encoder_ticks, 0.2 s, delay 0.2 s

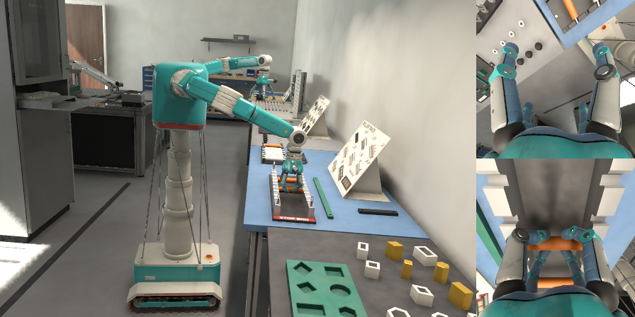R joints 51 76 -73 68 97 -66 -125, 451 -576 48, 0 1 -100, -59 81 1, 28, tips 0 -20 121, 20 0 122, 0 21 122, -21 0 122. L joints 80 72 -62 97 -81 98 -46, 472 337 295, 0 0 -100, 0 -100 0, 126, tips 0 73 123, 73 0 123, 0 -73 123, -73 0 123. Torso joints 484. Base. Camera 70 -1944 559, 12 95 -27, 99 -11 6
2631,2916,1222,2824,3152,1300,626,28,0,-20,121,20,0,122,0,21,122,-21,0,122,2956,2863,1344,3150,1125,3165,1520,126,0,73,123,73,0,123,0,-73,123,-73,0,123,484,0,0,2048

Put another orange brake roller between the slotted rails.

2632,2918,1223,2824,3152,1298,627,34,0,-24,122,23,0,122,0,24,122,-24,0,122,2956,2863,1344,3151,1125,3165,1520,126,0,73,123,73,0,123,0,-73,123,-73,0,123,484,0,0,2048
